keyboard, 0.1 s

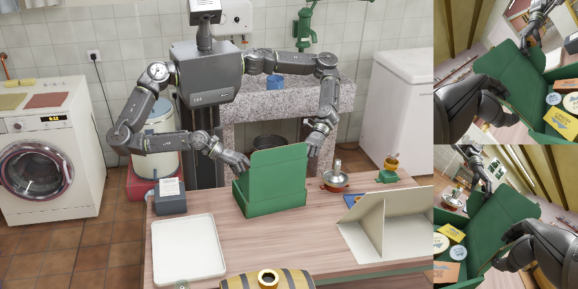R 66 816 1131, 39 91 -13, 83 -41 -37, 36, tips 15 14 105, 20 63 106, 5 63 105, -8 34 55, -18 33 50. L 297 815 1198, -26 91 -32, 50 41 76, 36, tips 14 -14 105, 20 -63 105, 4 -63 106, -8 -34 56, -17 -33 50. Base. Camera 1004, -2 52 85, 100 4 0

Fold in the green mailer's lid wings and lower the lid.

R> s1 thumb -1 0 -1 L> e1
